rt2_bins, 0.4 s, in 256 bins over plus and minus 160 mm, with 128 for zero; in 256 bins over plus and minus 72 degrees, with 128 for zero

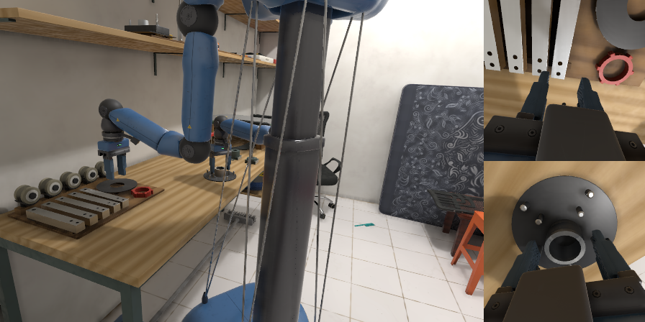R 456 -79 41, 0 0 -100, 0 -100 0, 76. L 318 417 129, 0 0 -100, 55 -83 0, 42. Base. Camera -716 576 483, 80 -53 -29, -54 -84 5

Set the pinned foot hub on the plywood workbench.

0 128 128 128 128 128 128 138 128 128 128 128 128 128 141 128 128 128
